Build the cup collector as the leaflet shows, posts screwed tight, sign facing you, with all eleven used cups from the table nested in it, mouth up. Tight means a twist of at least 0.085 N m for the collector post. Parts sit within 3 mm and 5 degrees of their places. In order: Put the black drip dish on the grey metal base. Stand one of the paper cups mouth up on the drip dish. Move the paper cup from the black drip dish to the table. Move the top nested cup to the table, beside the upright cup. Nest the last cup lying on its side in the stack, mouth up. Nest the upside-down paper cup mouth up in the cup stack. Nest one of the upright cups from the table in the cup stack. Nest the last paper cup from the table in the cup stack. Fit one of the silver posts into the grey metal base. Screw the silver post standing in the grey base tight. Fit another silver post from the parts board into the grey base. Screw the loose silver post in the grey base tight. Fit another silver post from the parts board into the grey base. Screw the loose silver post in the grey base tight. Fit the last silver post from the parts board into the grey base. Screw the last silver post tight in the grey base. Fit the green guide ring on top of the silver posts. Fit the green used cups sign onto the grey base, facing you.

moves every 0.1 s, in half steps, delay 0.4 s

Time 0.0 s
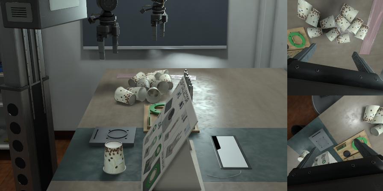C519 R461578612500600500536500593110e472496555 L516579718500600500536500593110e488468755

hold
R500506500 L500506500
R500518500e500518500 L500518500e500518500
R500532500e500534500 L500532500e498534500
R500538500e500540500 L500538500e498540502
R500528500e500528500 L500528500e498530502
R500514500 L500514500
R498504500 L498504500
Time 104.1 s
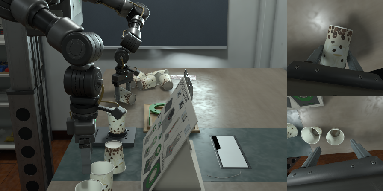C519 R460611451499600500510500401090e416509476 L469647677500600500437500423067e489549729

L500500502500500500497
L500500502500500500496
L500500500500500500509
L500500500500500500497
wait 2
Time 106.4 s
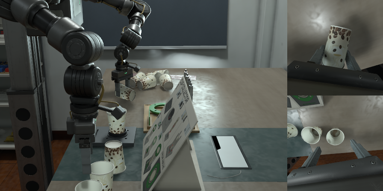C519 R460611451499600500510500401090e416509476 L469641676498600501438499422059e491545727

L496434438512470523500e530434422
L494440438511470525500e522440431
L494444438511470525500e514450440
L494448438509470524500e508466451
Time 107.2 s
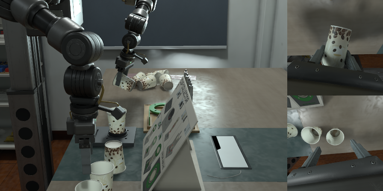C519 R460611451499600500510500401090e416509476 L468618654469595509471500404059e501526700

L495474434501470527500e497514475
L497480434501470527500
L497484434499470526500
L496486432497470526500
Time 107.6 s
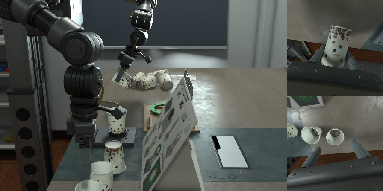C519 R460611451499600500510500401090e416508476 L467611641451587504491500400059e501522693

L496490432495470525500
L498492432495470525500
L498494432493470525500
L500496431491470525500
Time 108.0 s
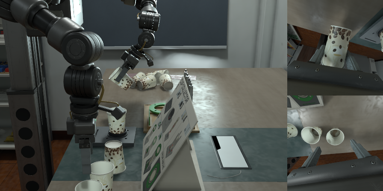C519 R460611451499600500510500401090e415509476 L466607627436577492512500401059e500527689

L500496431489470522500
L500494431489470522500
L499494433489470522500
L500494431487470524500
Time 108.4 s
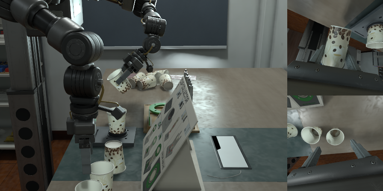C519 R460611451499600500510500401090e415509476 L466606613427564474533499406059e497536686

L502494431485470522500
L504494429483470521500
L504494429484470519500
L504494431482470519500
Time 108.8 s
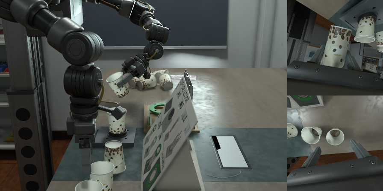C519 R460611451499600500510500401090e415509476 L466605599425549455552499414059e493546685

L506494432482470519500
L505494434480468516500
L507494438483470515500
L505494448483476513500
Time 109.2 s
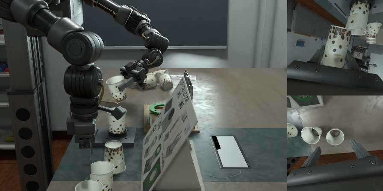C519 R460611451499600500510500401090e415509476 L467603584431532435568499427059e487557684

L504496460488482508500
L503498474491488504500
L500500488
L500500498498498502500
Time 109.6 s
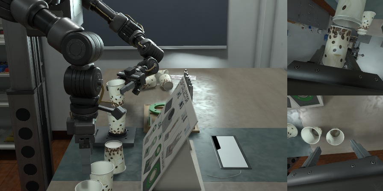C519 R460611451499600500510500401090e415509476 L468602572442516420581499441059e479567681

hold
hold
L500498500
hold
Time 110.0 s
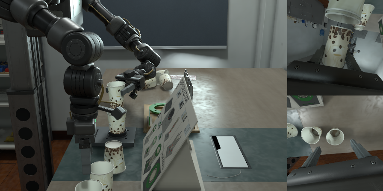C519 R460611451499600500510500401090e415509476 L468602568446512416584499446059e477569680

hold
hold
L498498500
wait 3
L500506502
L502514502
L502528502
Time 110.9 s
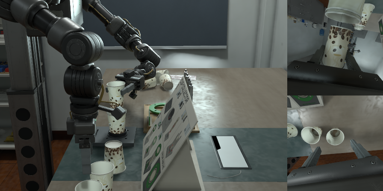C519 R460611451499600500510500401090e415509476 L468602568446511416584499446059e477570680

L500540500
L498550500
L500552500
L500548502
L500538500
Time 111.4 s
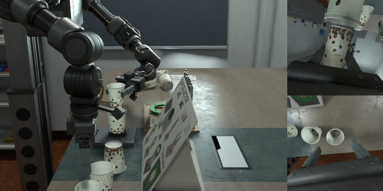C519 R460611451499600500510500401090e415509476 L468605568446511416584499446059e476570679

L500526500
L500514500500500500529
hold
hold
